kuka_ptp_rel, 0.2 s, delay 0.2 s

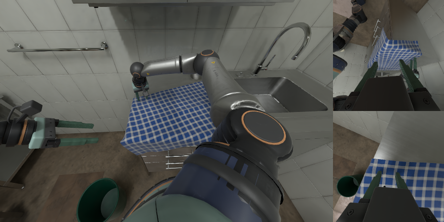R joints 94 51 -105 84 -102 69 -117, 555 -349 935, 26 -13 -96, -44 -90 0, 40. L joints 92 31 -92 93 125 -58 130, 429 -34 1052, -16 -69 -71, 98 -21 -2, 63. Torso joints 380. Head -48 48. Camera 93 -59 1398, 45 -50 -74, -74 -67 0

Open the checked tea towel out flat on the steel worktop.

R: PTP_REL {A1 -0.39, A2 -0.07, A3 -0.07, A4 -0.13, A5 -0.21, A6 -0.39, A7 0.09}
